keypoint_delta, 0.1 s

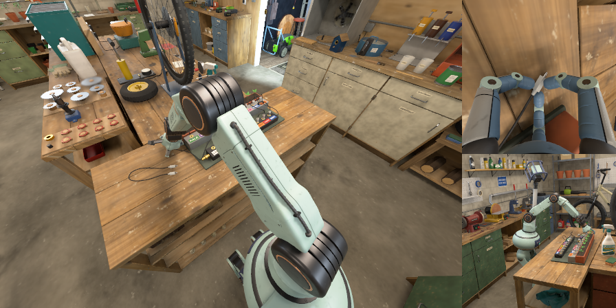R -328 624 540, -42 86 29, 13 -25 96, 18, tips 0 -17 132, 15 8 133, -15 9 133. Base. Camera 1511, 0 78 63, 100 0 0

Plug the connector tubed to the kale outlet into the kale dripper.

R500502499500499507499503495t500504500i497498500m503499500 B500500500
